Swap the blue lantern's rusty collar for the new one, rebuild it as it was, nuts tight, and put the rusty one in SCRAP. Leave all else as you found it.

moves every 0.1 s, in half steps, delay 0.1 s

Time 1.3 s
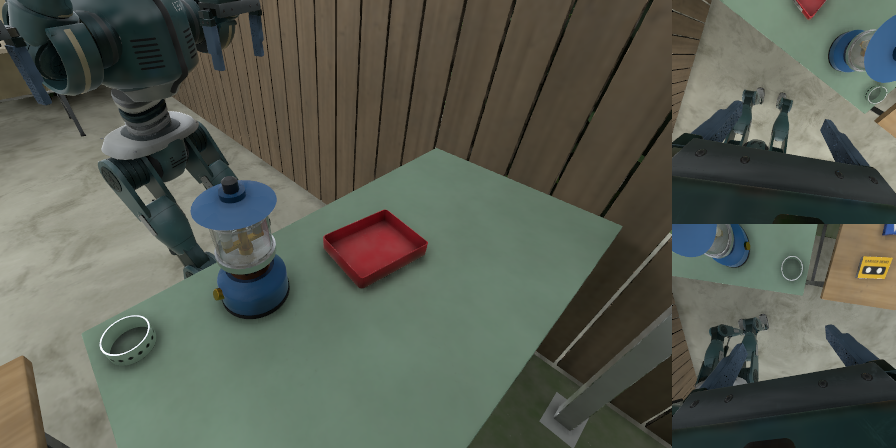C540 R390543353500600500455500411110e392474427 L453545428500600499455499411110e466504501

hold
R500494500 L500494500
R500480500e500482500 L500480500e500482500
R500464500e500464500 L500464500e500464500
R500456500e500454500 L500456500e500454500
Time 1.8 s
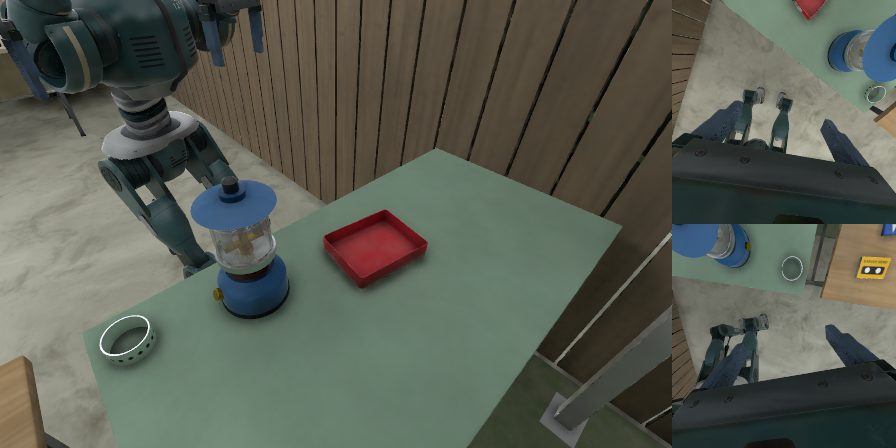C540 R390540353500600500455500411110e392472427 L453542428500600499455499411110e465502501

R500458500e500456500 L500458500e500456500
R500468500e501462498 L500468500e502464501
R500484500 L500484500
hold
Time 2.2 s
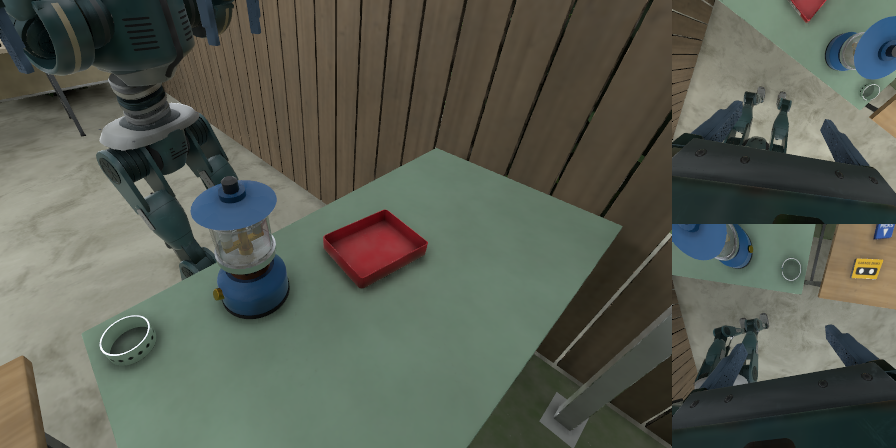C540 R390532353500600500455500411110e392463427 L453534428500600499455499411110e465493501

hold
hold
hold
hold
B506497494
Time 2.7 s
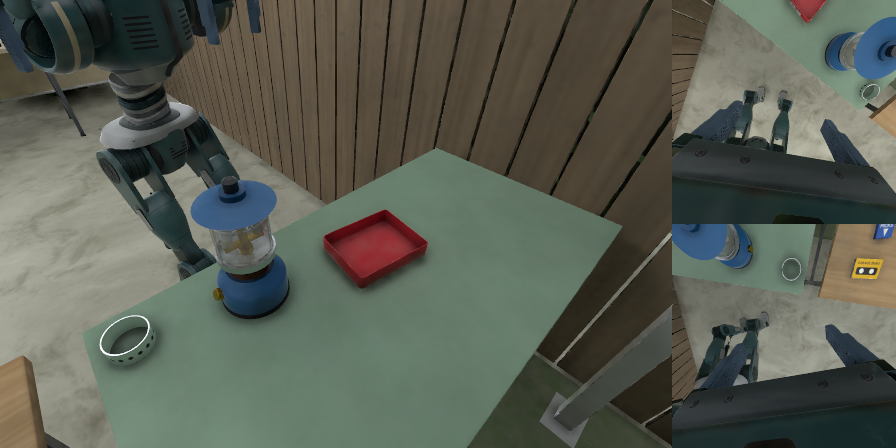C540 R390533353500600500455500411110e392463427 L453534428500600499455499411110e466493501

B517492482
B530486467
B540480455
B549475446
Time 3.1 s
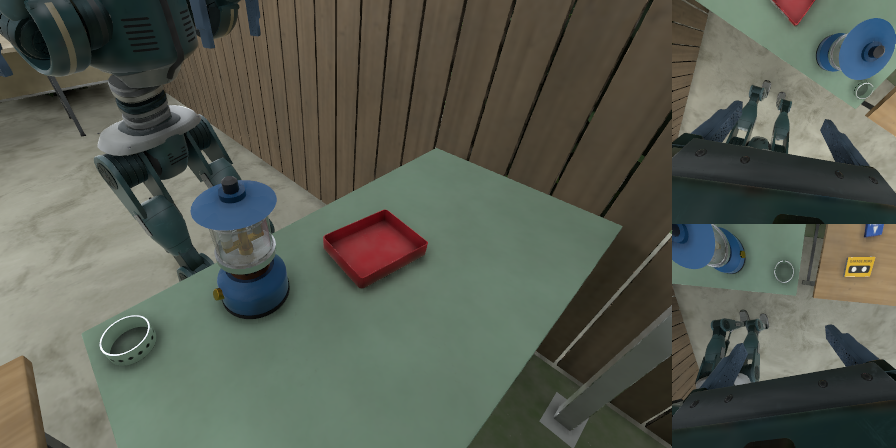C540 R387532348500600499451499413110e393463421 L454534419500600499451499413110e470493491

B554471440
B556470438
B555471438
B550475444
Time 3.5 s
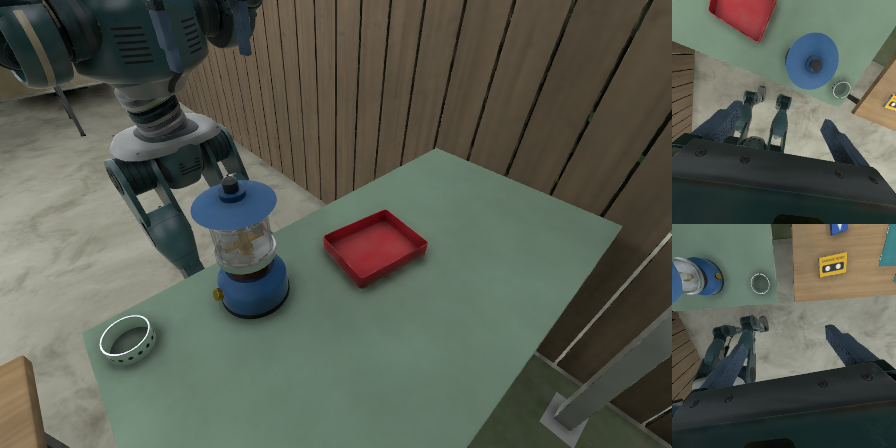C540 R375533322500600500435500424110e395463397 L454534380500600500435499424110e483493453

B542479453
B532484464
B520490477
hold
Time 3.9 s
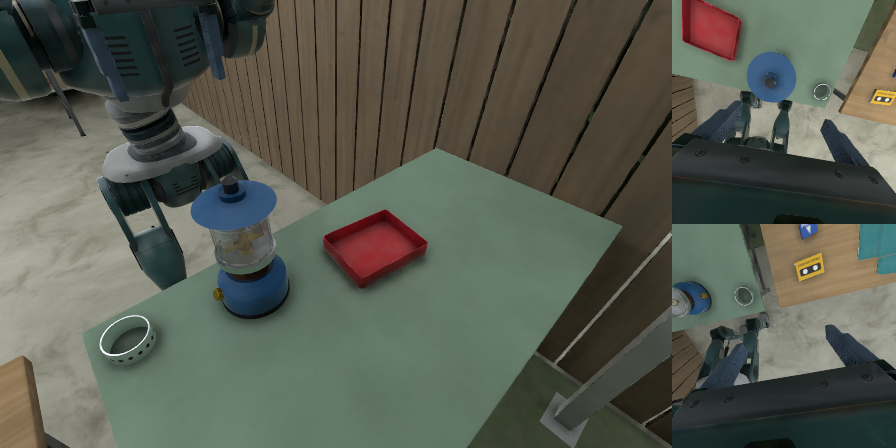C540 R365533308500600500426500433110e393463377 L451534355499600500426500433110e488493420

hold
B500500500
E510501
E535506
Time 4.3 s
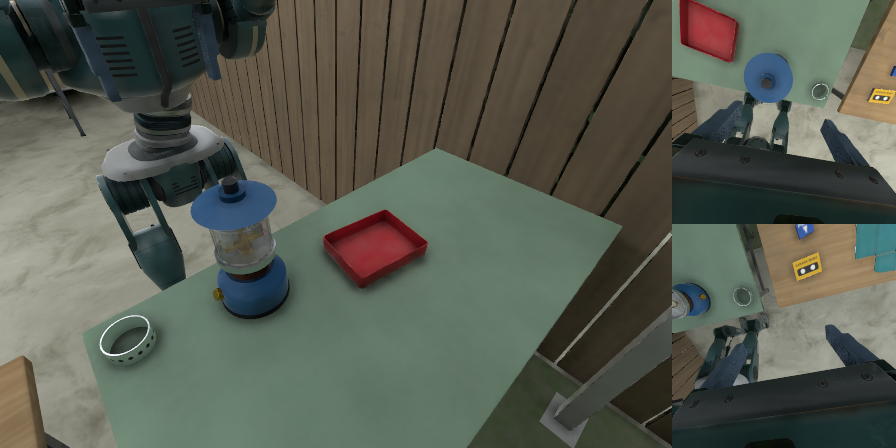C540 R363532308500600499425499434110e393463375 L450534353499600499425499434110e488493416

E568511
E599516
E615518
E613517
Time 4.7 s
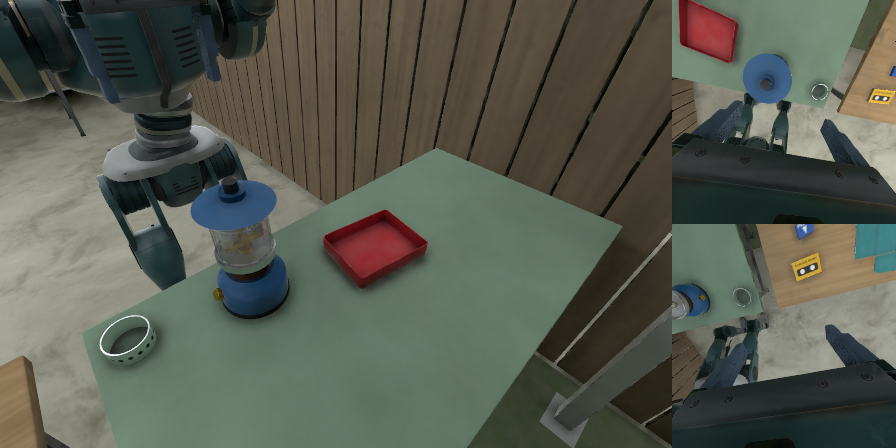C540 R363532307500600500425500434110e393463374 L450534353499600499425499434110e488493416

E591514
E556509
hold
hold
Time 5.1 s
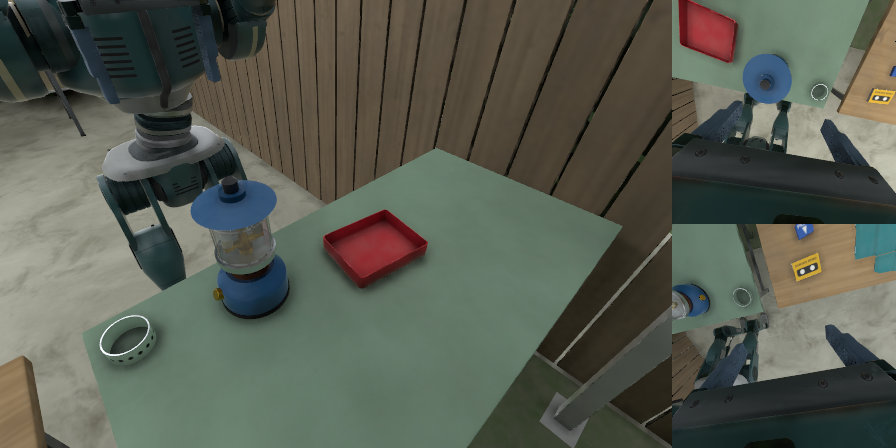C540 R363532307500600500425500434110e393463374 L450534353499600500425499434110e488493416

hold
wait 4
L497502500501500502500
L490502500499502506500
L481504502498504511500e504500502
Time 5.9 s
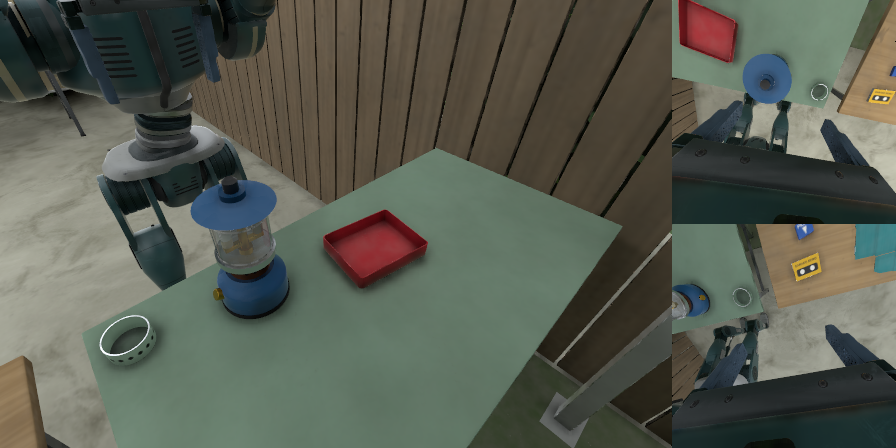C540 R363532307500600500425500434110e393463374 L449534353499600500425499434110e488493415

L474504502498506517500e506500505
L464504502498506521500e508502507
L454504505498506527500e509504506
L445502507497506532500e513504508
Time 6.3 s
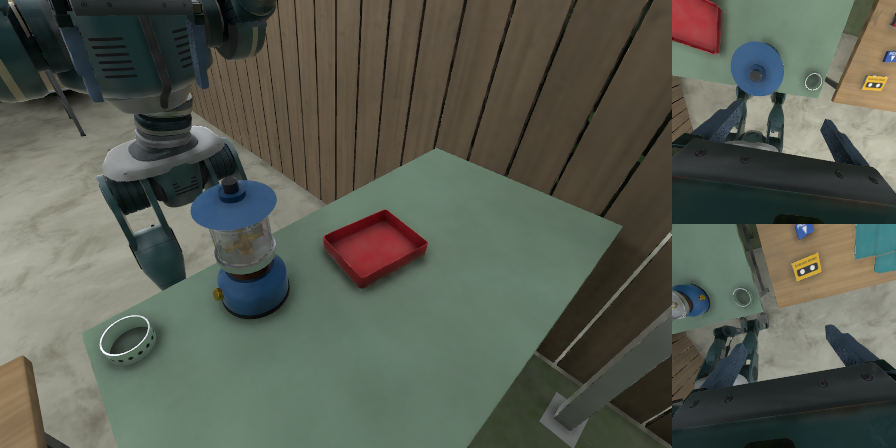C540 R363533307500600500425500434110e393463374 L444535353488599499423490437110e489493416

L439498506496506538500e517506510
L430492507495506544500e518508511
L427484510495504549500e520508513
L424474509495500554500e522510516
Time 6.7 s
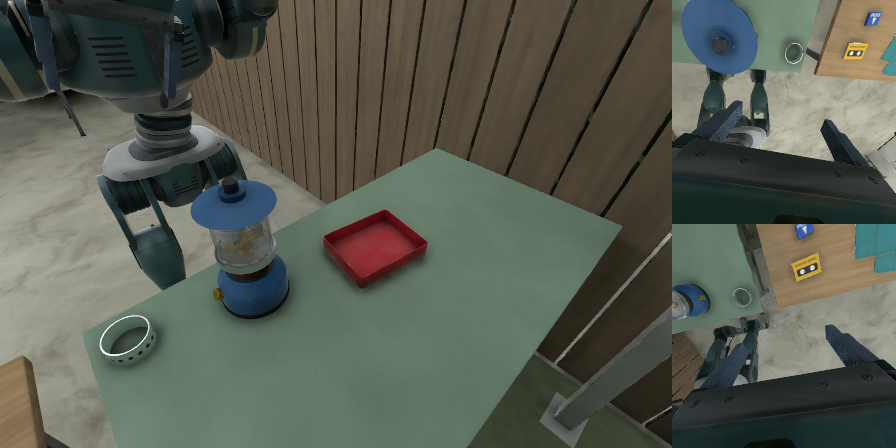C540 R363532307500600500425500434110e393463374 L431534354462592497426468441110e492494418

L424462509496496558500e524512515
L428452507497490560500e525512516
L436440501499486561500e523510518
L447432493500480563500e523512518
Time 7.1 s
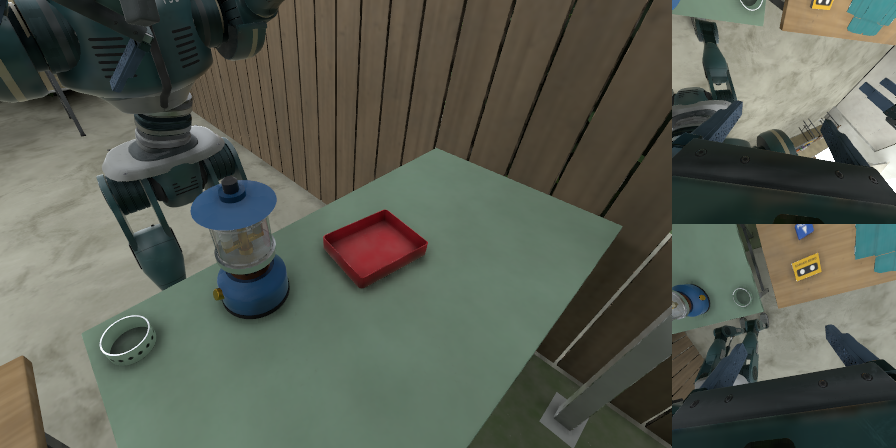C540 R363532307500600500425500434110e393463374 L415527356428569493447439441110e497496421

L460426483501472562500e524514519
L477422472503466560500e523514518
L493420460505460559500e522512519
L511424449508454557500e518510517
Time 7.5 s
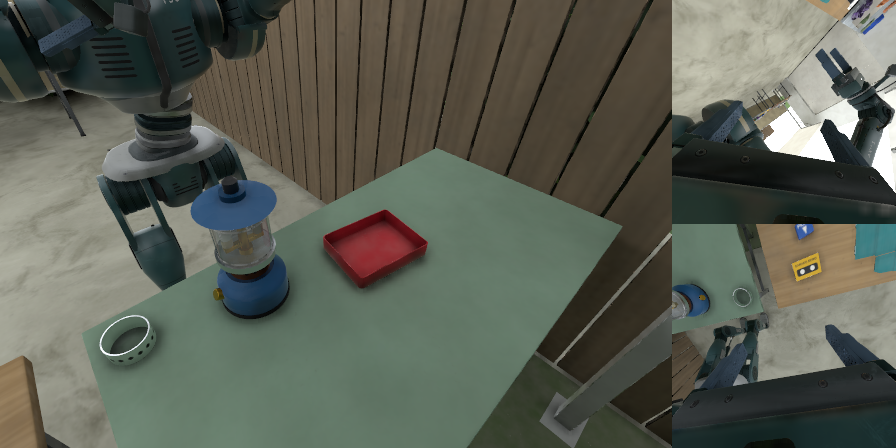C540 R363532307500600500425500434110e393463374 L406511353408532477490425434110e502499425

L529432438511450552500e515510514
L545440431514446545500e511508512
L559450428517442540500e507502510
L570464430520440533500
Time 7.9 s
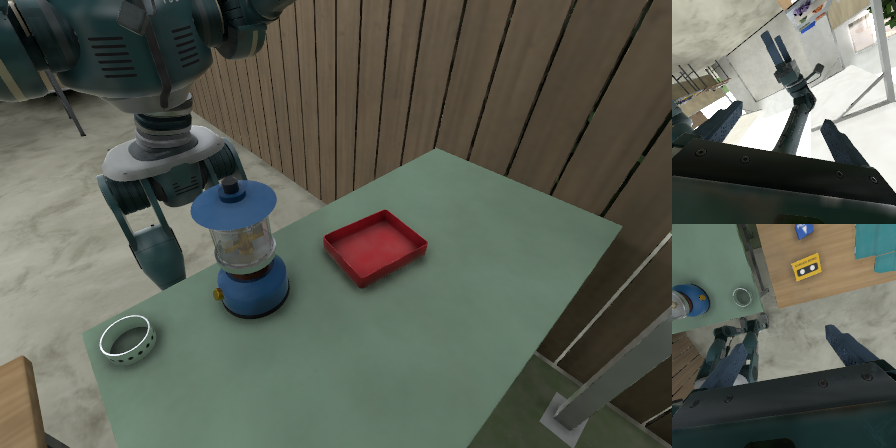C540 R363533307500600500425500434110e393463374 L412497340416501446541436435110e505500428

L576478435523440528500e504500505
L581496444526442521500e501502502
L585516453532444516500e500500500
L585532466537446512500e499500498
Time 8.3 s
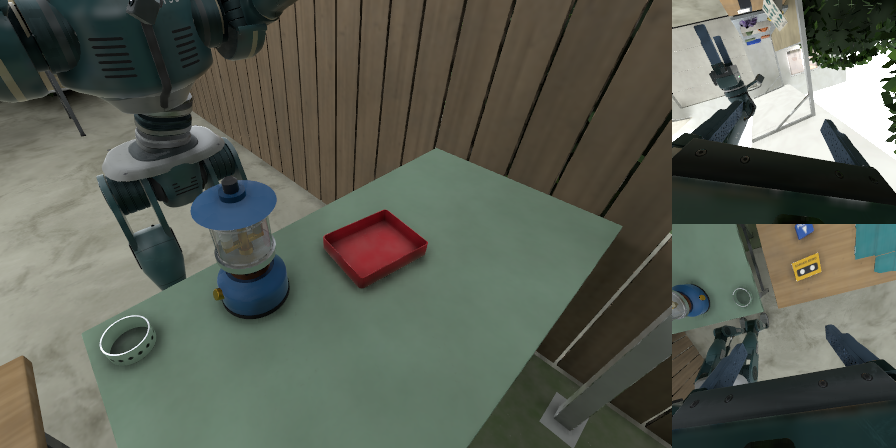C540 R363533307500600500425500434110e393463374 L427492327447499415577458452110e506500430

L577550479543450507500e498504494
L572568493547456502500e497508490
L566582505550462500500e499512488
L560594520554466499500e499518486
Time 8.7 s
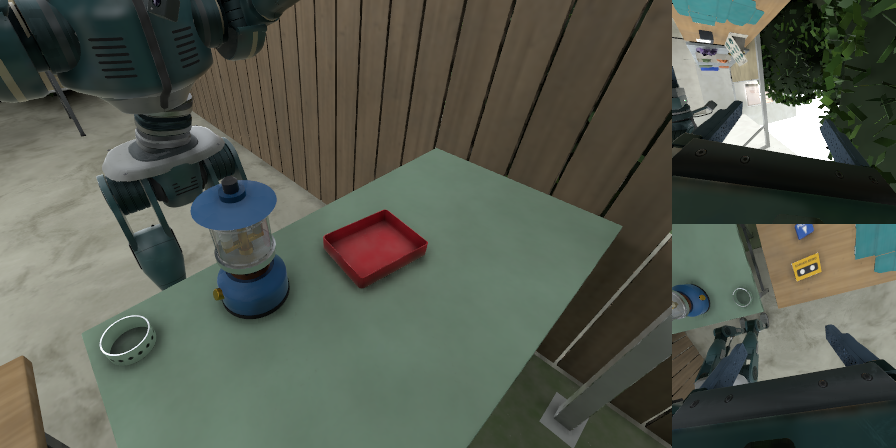C540 R363532307500600500425500434110e393463374 L444502322479524405593475473110e505501429

L550600530558472497500e498522484
L541604541559480495500e498528481
L532600549559486495500e498530481
L525594556558492494500e497530480
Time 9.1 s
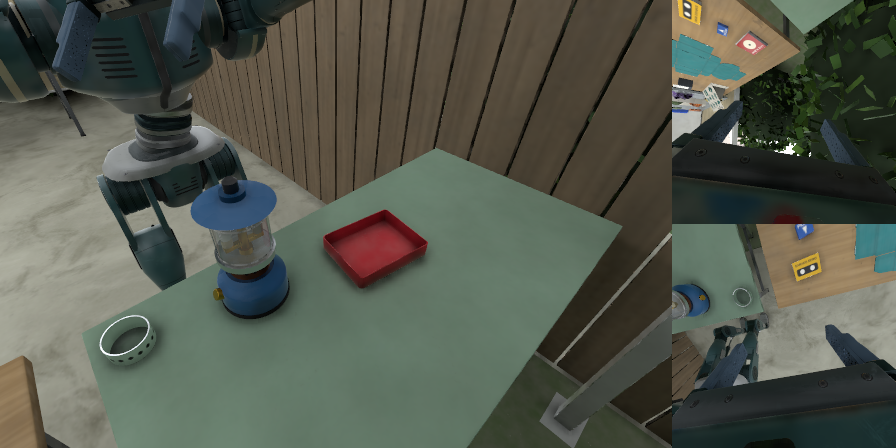C540 R363533307500600500425500434110e393463374 L454520327497556417597481483110e506506426

L519586561556496495500e496530481
L514580565555500496500e497534482
L508568564550504497500e497536482
L506556561546506498500e495530484
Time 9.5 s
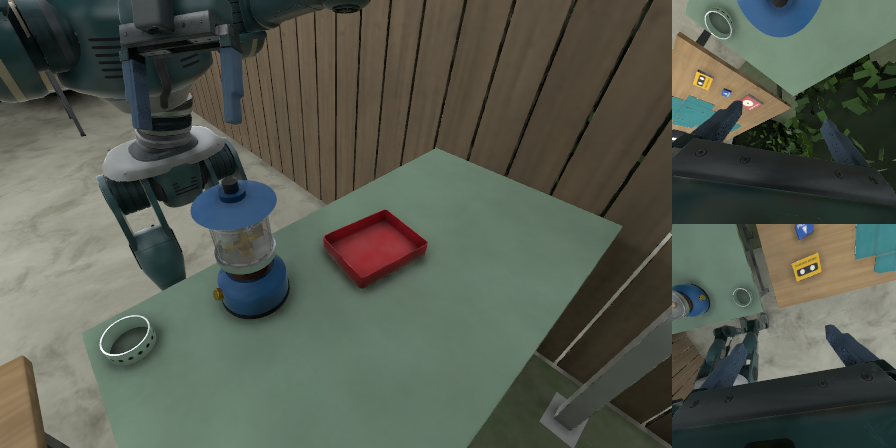C540 R363533307500600500425500434110e393463374 L459542341502587451597486480110e505513422

L503546558543508497500e495526486
L503536553539510498500e495530486
L502528546533508500500e496528488
L500522540528508501500
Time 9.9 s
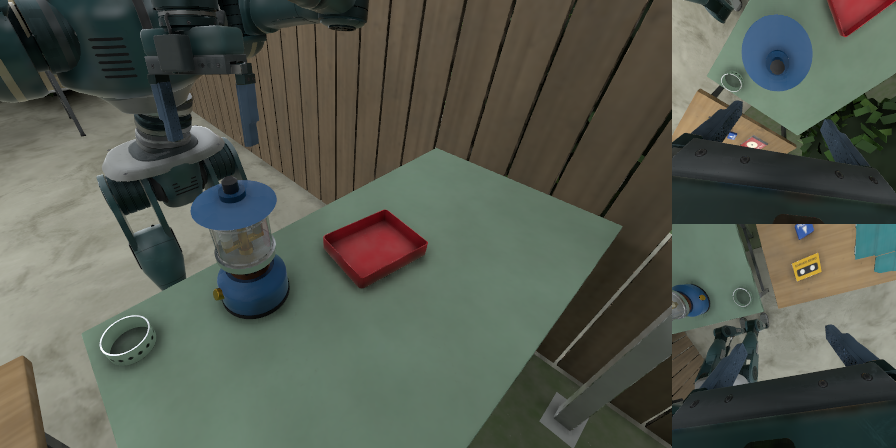C540 R363532307500600500425500434110e393463374 L460552353502598481595493471110e504519419

L500516530521506502500
L500512523516506501500
L500506517511504502500e498510497
L499502508506502501500e498508497
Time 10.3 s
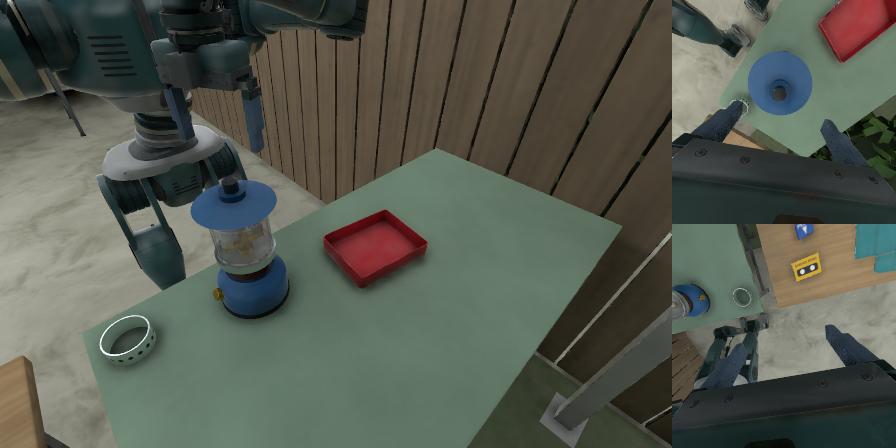C540 R363533307500600500425500434110e393462374 L460555359500600496594498466110e504522418

L500500503e499504498
hold
hold
hold
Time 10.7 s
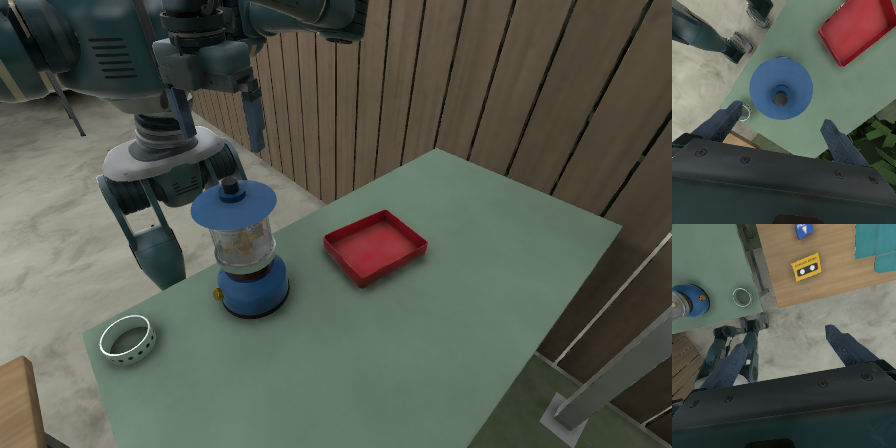C540 R363533307500600500425500434110e393463374 L460556361500600500593500464110e504523418

L502500499500500500460
L500500500500500500460
L500500500500500500460
L500500500500500500460
L500500500500500500460
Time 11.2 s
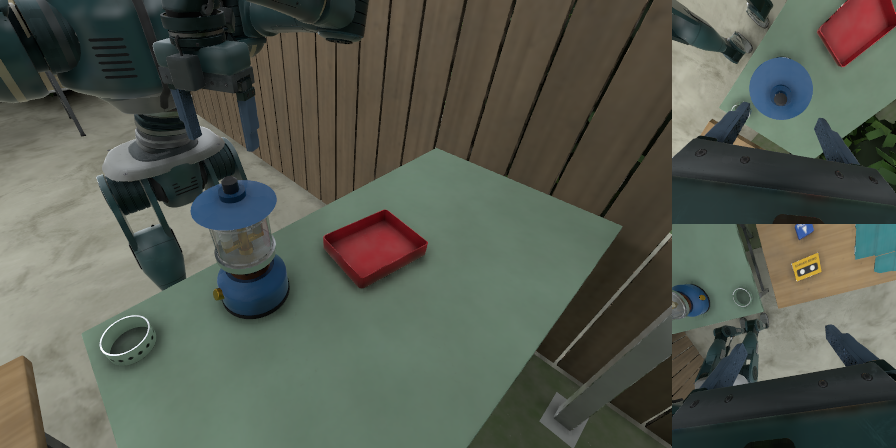C540 R363532307500600500425500434110e393463374 L460556361500600500593500464091e504523418

L500500500500500500468
hold
hold
hold
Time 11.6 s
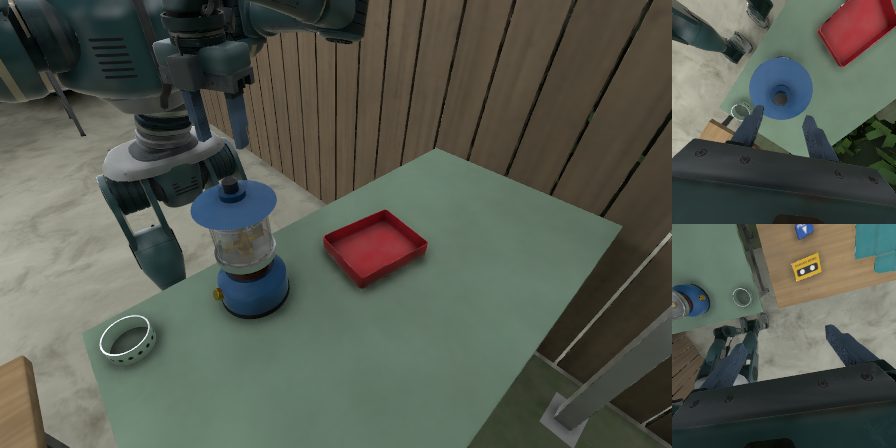C540 R363532307500600500425500434110e393463374 L460556361500600500593500464055e504523418

hold
L497506500
L494518499e501494502
L493534500e504492505
L494552502e506510505
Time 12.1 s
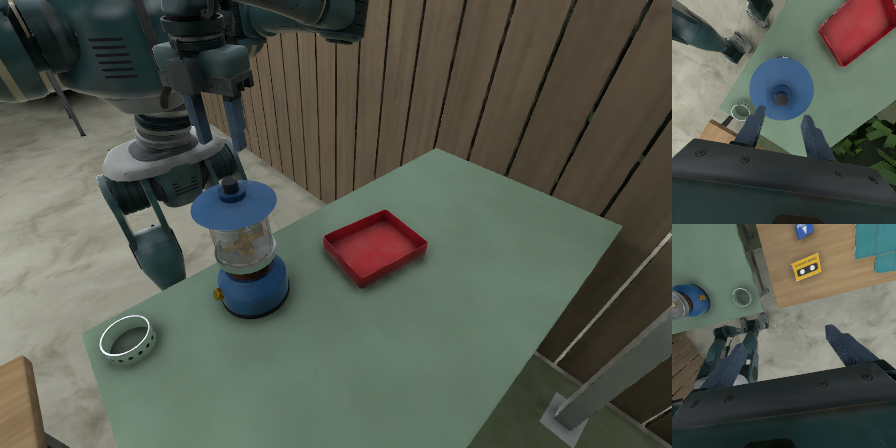C540 R363532307500600500425500434110e393463374 L460557361500600500593500464050e504523418

L497564502
L498568501
L500560500
L500542500
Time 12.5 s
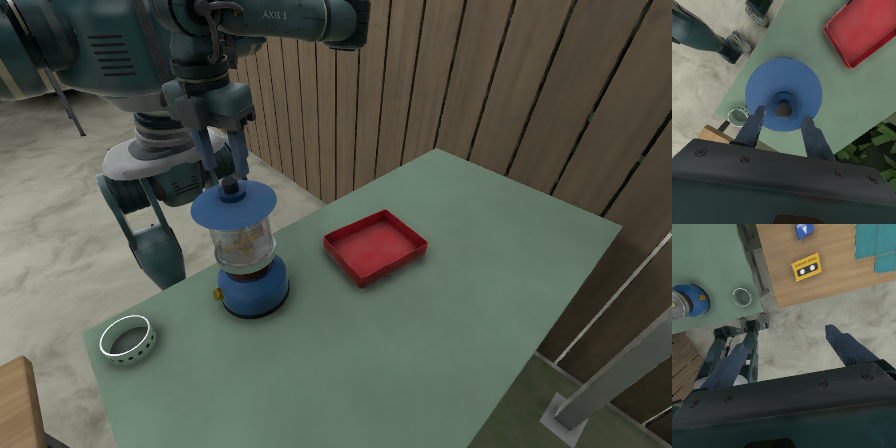C540 R363533307500600500425500434110e393462374 L459570361500600500593500464050e505527419

L500524500500500500460
L500510500500500500460
L500502500500500500460
L500500500500500500460
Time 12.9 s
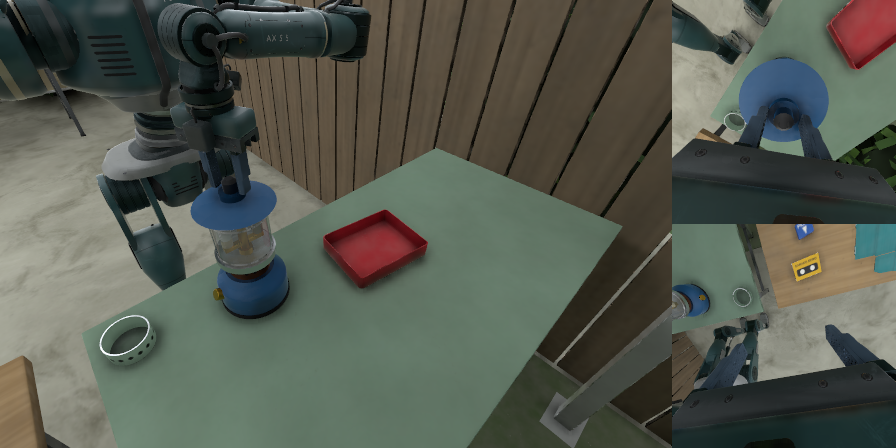C540 R363533307500600500425500434110e393462374 L459576361500600500593500464040e505531419

hold
hold
hold
L502504499
L502506499500494500500
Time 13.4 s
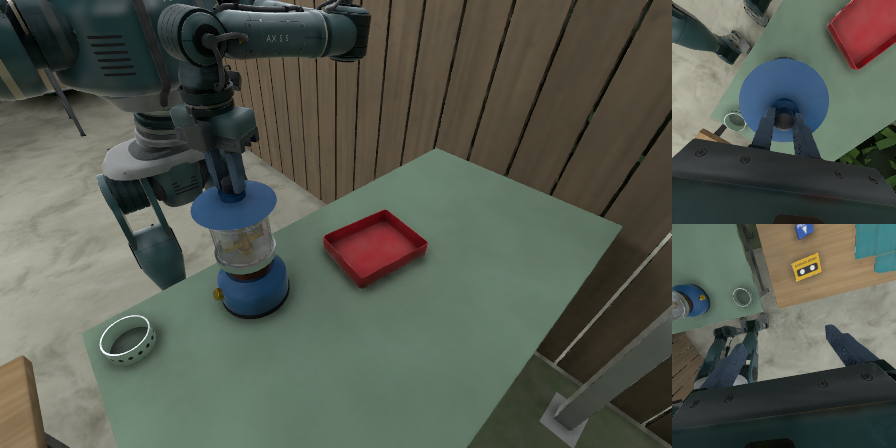C540 R363533307500600500425500434110e393462374 L458576361500600500593500464025e505531419

L502506499500476500500
L502506499500460500500
L502506499500450500500
L502506499500448500500
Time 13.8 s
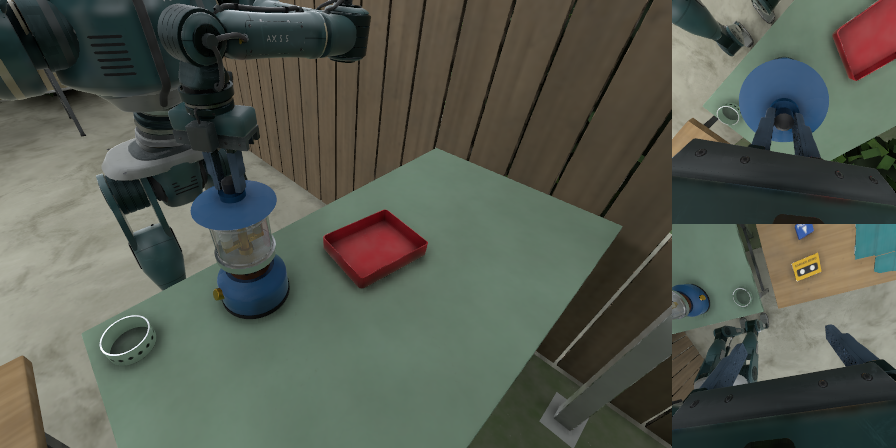C540 R363532307500600500425500434110e393462374 L458576361500600500598500482025e505531419

L502506499500450500500e503496500
L502506499500442500500
L502504499500416500500
L502502499500396500500
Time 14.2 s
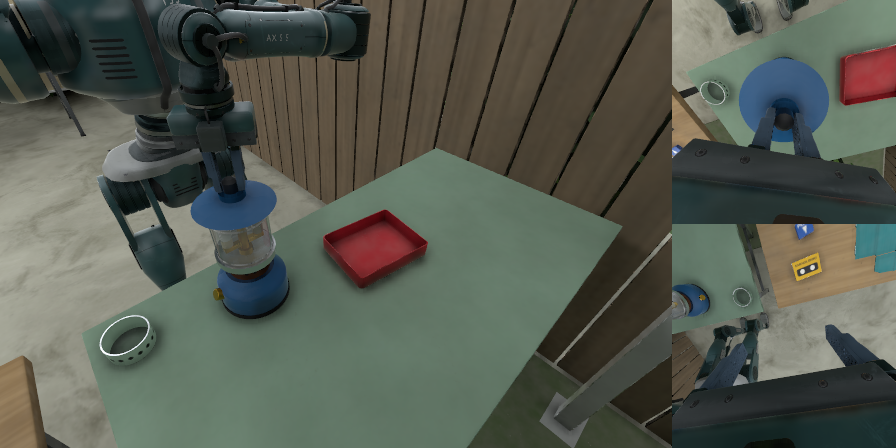C540 R363533307500600500425500434110e393463374 L458576361500600500599500516025e505531419

L502500499500386500500
L502500499500386500500e500494500
L502500499502386499500
L502500499502384499500
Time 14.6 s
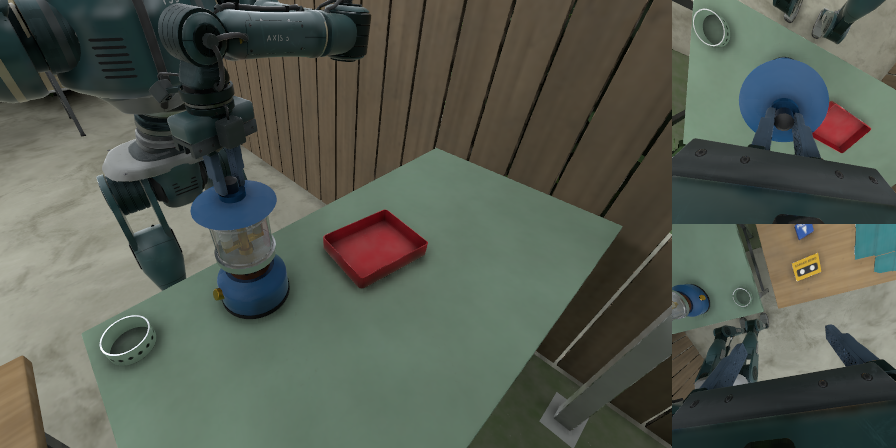C540 R363532307500600500425500434110e393463374 L458576361499600500551500586025e505531419

L502500499502386499500
L502500499502386499500
L502500499502386499500e502496499
L502500499502386499500
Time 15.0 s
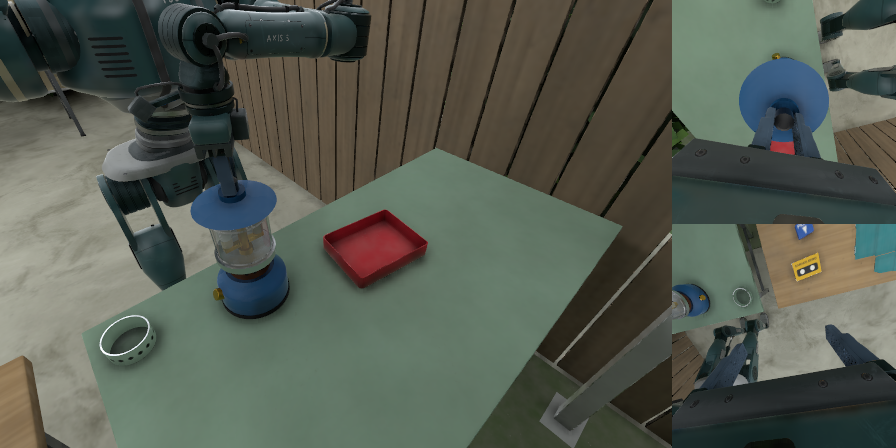C540 R363532307500600500425500434110e393463374 L458576361499600500471500596025e505531419

L502500499502384499500
L502500499502386499500e502498499
L502500499500386500500
L502500499500386500500
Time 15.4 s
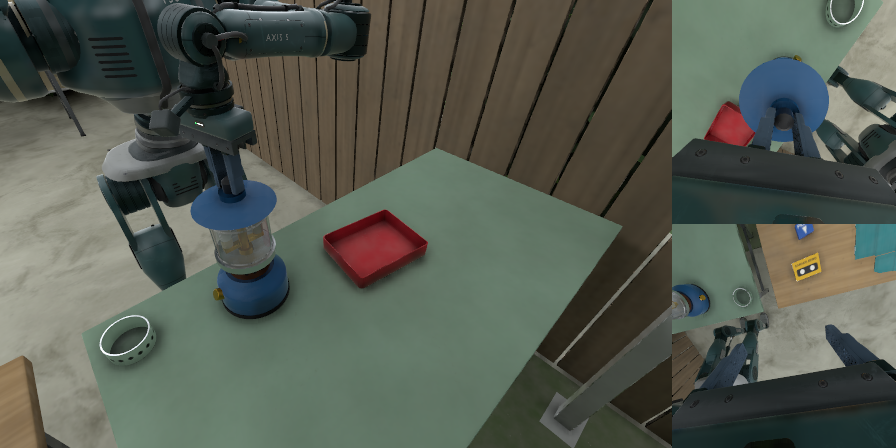C540 R363532307500600500425500434110e393463374 L458576361500600500415500553025e505531419

L502500499500384500500e502496499
L500500500500386500500
L500500500500388500500
L500500500500386500500e502498499
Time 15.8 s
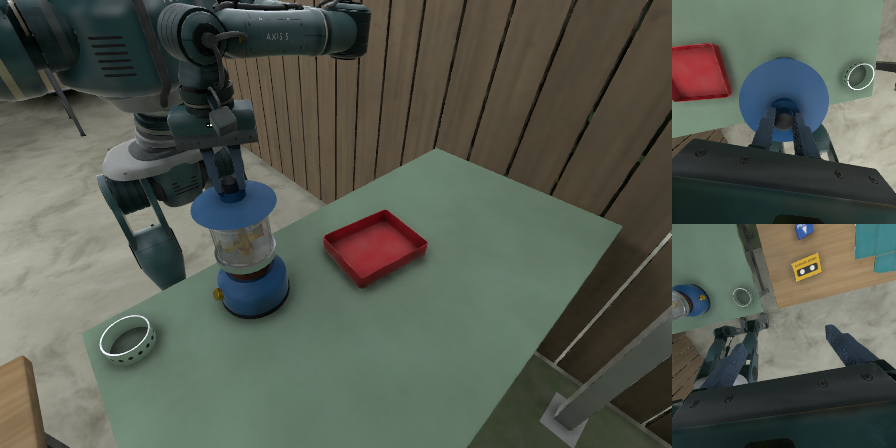C540 R363532307500600500425500434110e393462374 L458576361500600500407500464025e505530419

L500500500500386500500
L500500500500386500500
Re500502500 L500500500500388500500e500496500
L500500500500390500500
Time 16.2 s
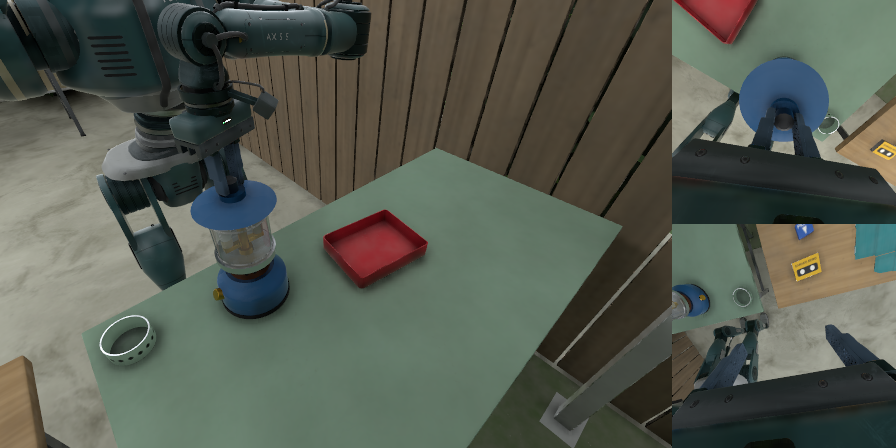C540 R363533307500600500425500434110e393462374 L459576361500600500464500407025e505530419

L500500500500396500500
L500500500500416500500
L500500500500454500500
hold
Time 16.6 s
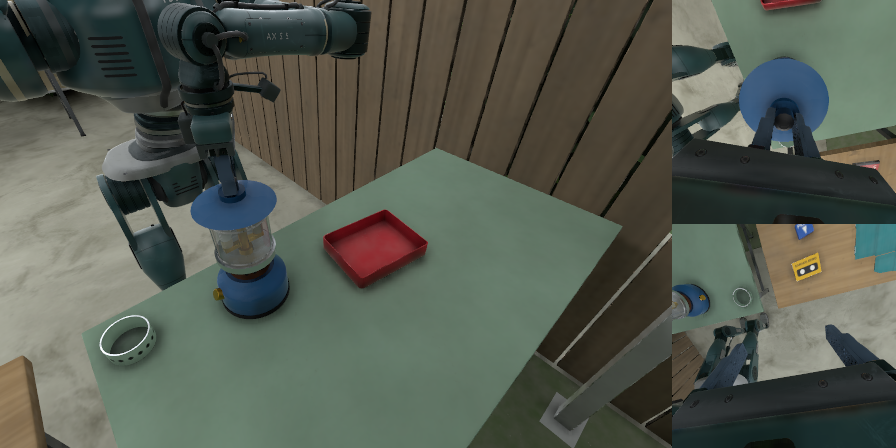C540 R363533307500600500425500434110e393463374 L459576361500600500529500404025e505530419

hold
L502500499500500500517
hold
hold
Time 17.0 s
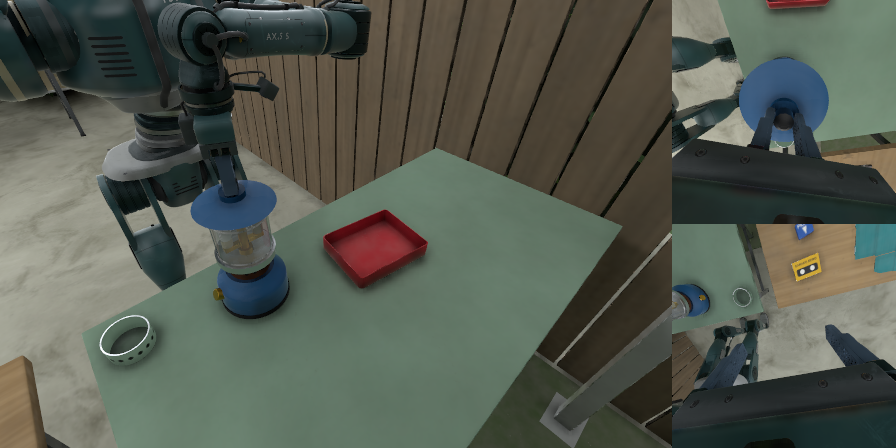C540 R363532307500600500425500434110e393463374 L459576361500600500531500405031e505530419

hold
L498500501500502500500
L498498501500534500500
L500498500500574500500e499496498
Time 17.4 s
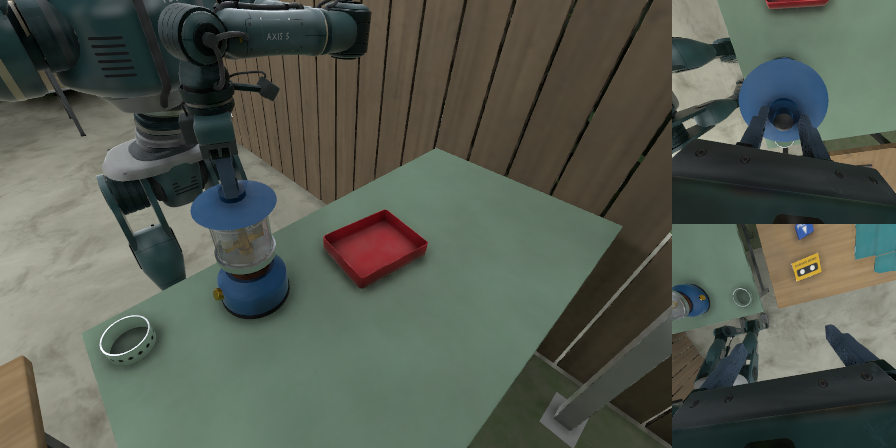C540 R363532307500600500425500434110e393463374 L459576361500600500529500404042e505530419

L500498500500602500500
L500500500500614500500
L500500500500620500500
Re500502500 L500500500500622500500e499496498
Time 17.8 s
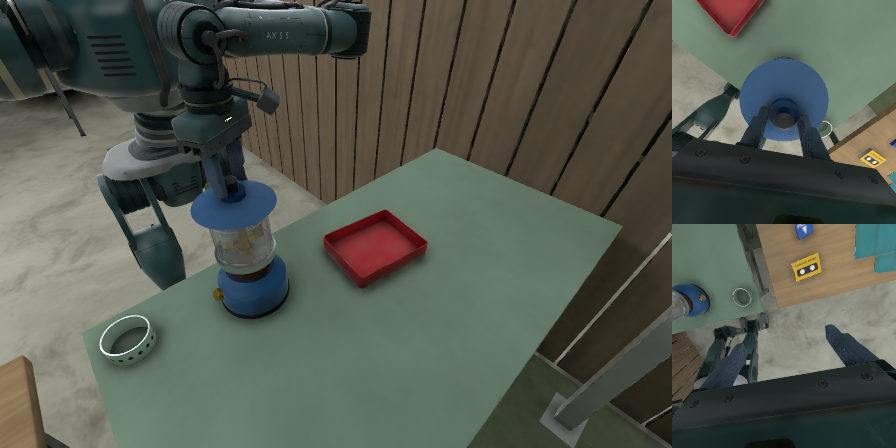C540 R363533307500600500425500434110e393462374 L459576361500600500456500410042e505530419

L500500500500622500500
L500500500500620500500
L500500500500620500500
L500500500500622500500
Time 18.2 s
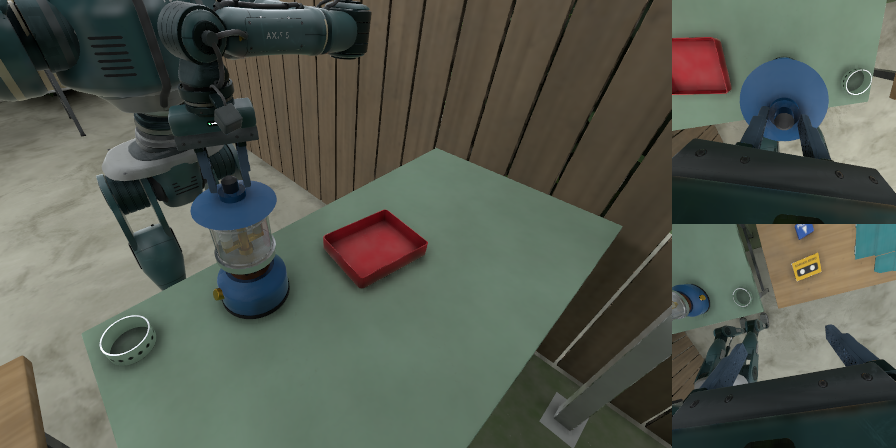C540 R363533307500600500425500434110e393462374 L459575361500600500403500477042e506530419

L500500500500622500500
L500500500500620500500e500498497
L500500500500620500500
L500500500500620500500
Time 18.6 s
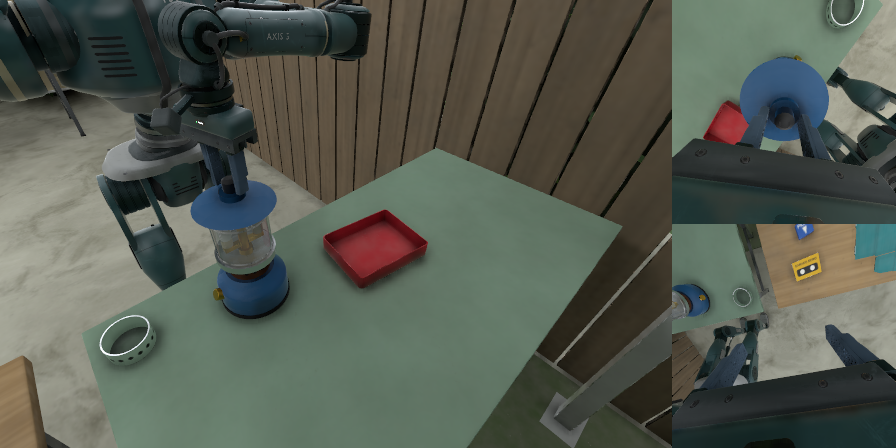C540 R363533307500600500425500434110e393463374 L459575361500600500421500561042e505531419

L500500500500620500500
L500500500500622500500e500496497
L500500500500620500500
L500500500500622500500
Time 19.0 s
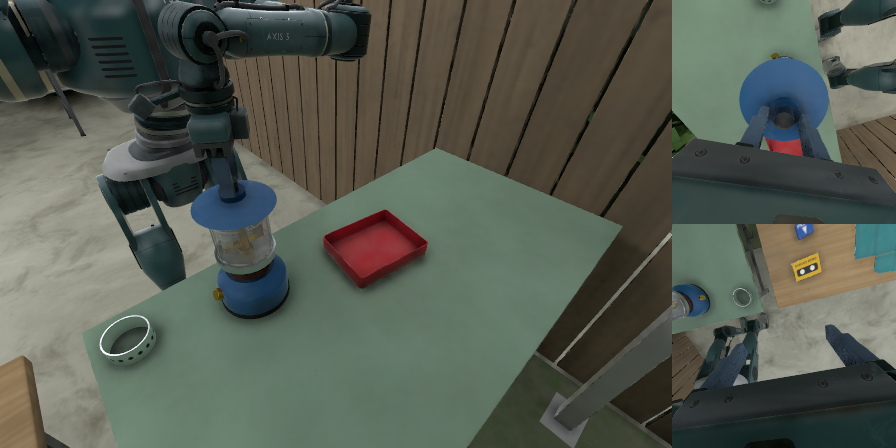C540 R363532307500600500425500434110e393463374 L459575361500600500497500600042e505531419

L500500500500620500500
L500500500500620500500e502496499
L500500500500616500500
L500500500500606500477
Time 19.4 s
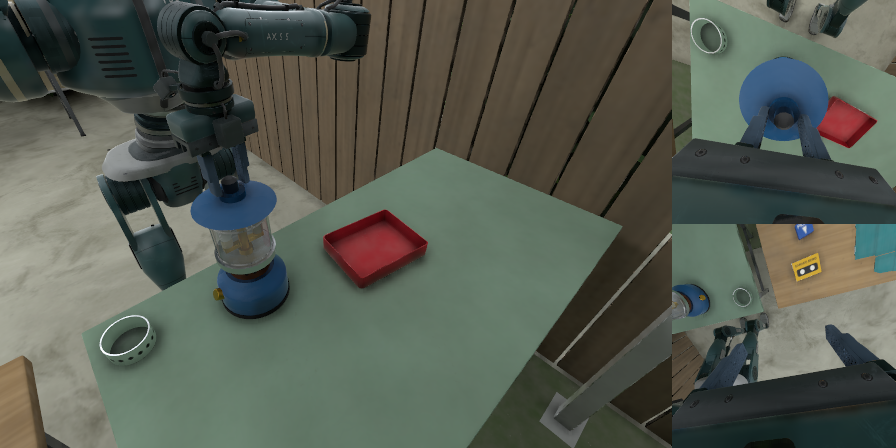C540 R363532307500600500425500434110e393463374 L459575361500600500567500575042e505531419

L500500500500570500500
L500500500500530500500
hold
hold
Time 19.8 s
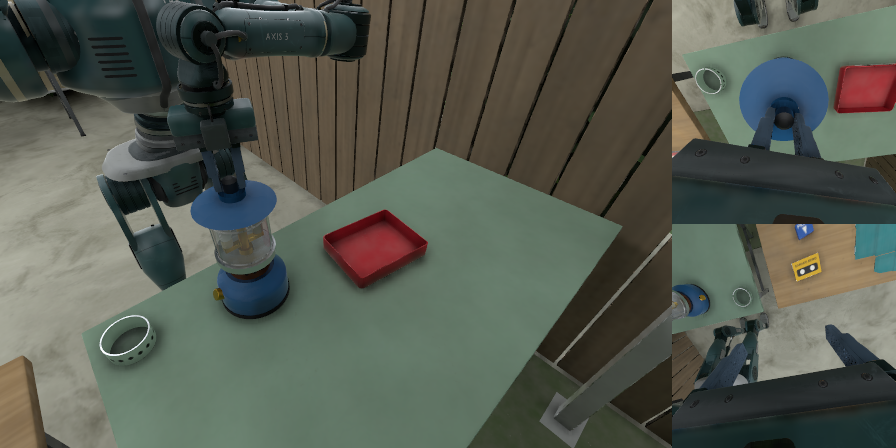C540 R363533307500600500425500434110e393463374 L459575361500600500595500531025e505531419

hold
L500500500500496500493
L500500500500466500504
L500500500500426500500
L500500500500398500500e503496500
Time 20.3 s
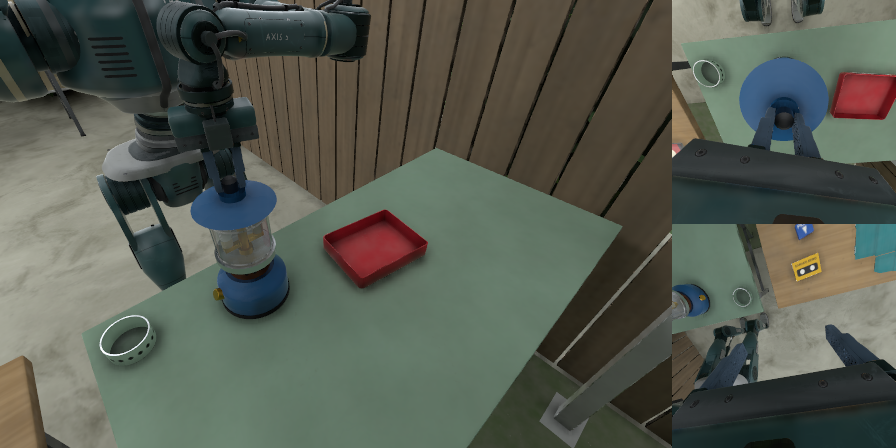C540 R363533307500600500425500434110e393463374 L459575361500600500588500547025e505531419

L500500500500386500500
L500500500500380500500
L500500500500380500500
L500500500500380500500e502496499
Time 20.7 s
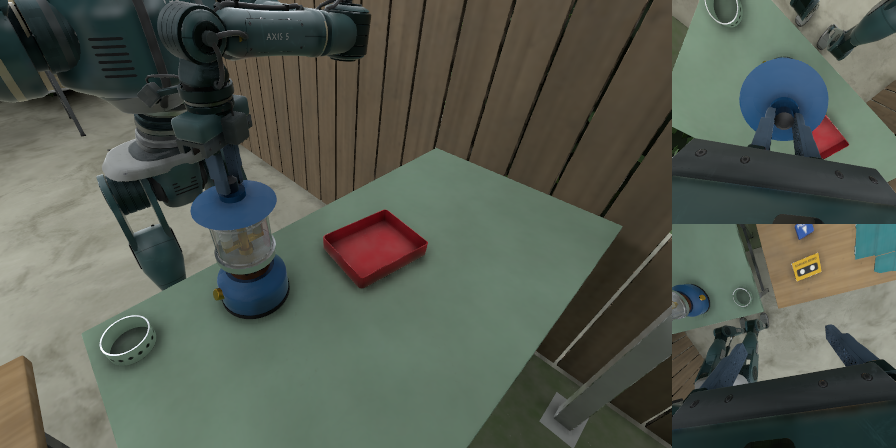C540 R363533307500600500425500434110e393463374 L459575361500600500525500597025e505531419

L500500500500378500500
L500500500500380500500
L500500500500380500500
L502500499502378499500e500496497
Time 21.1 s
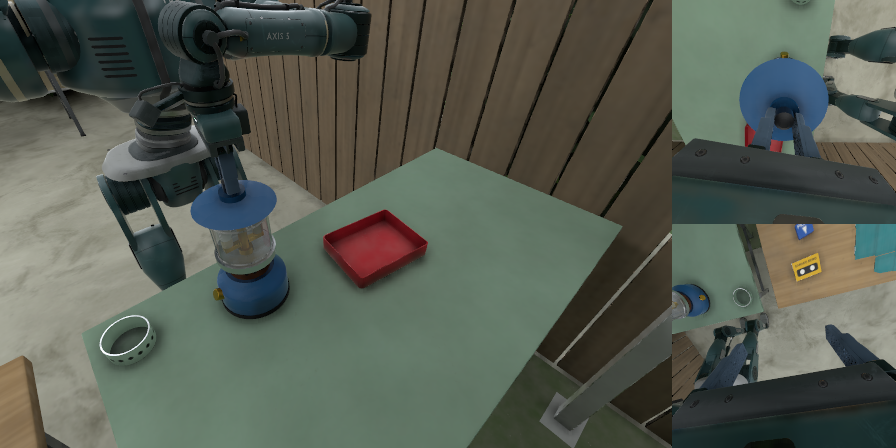C540 R363532307500600500425500434110e393463374 L459575361499600500442500581025e506531419

L502500499502378499500
L502500499500380500500
L502500499499378498500e498492501
L502500499499378498500
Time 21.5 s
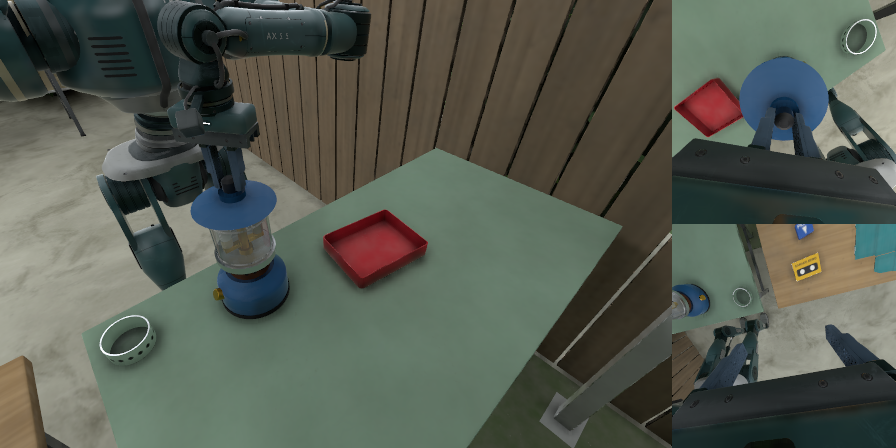C540 R363532307500600500425500434110e393463374 L458575361499600500400500507025e505530419

L502500499499378498500
L502500499500380500500
L502500499502380499500e499498498
L502500499502378499500
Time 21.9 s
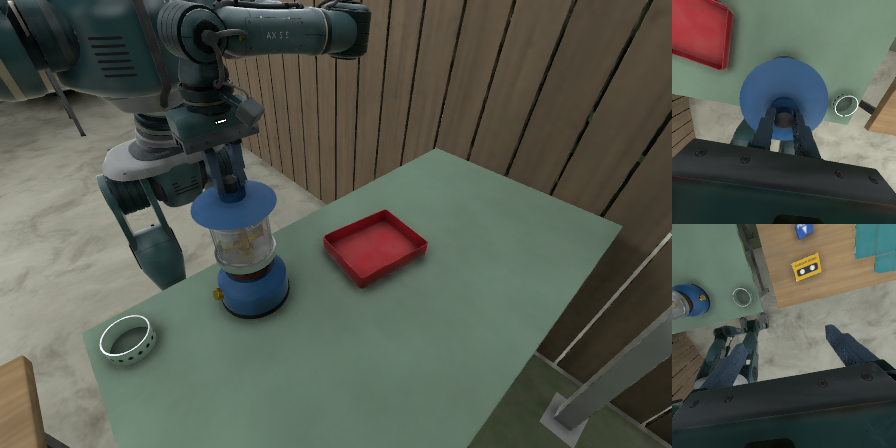C540 R363532307500600500425500434110e393463374 L458575361499600500431499428025e505530419

L502500499500378497500
Re500502500 L502500499500384497500e500492500
L502500499499394498500
L502500499500430500500
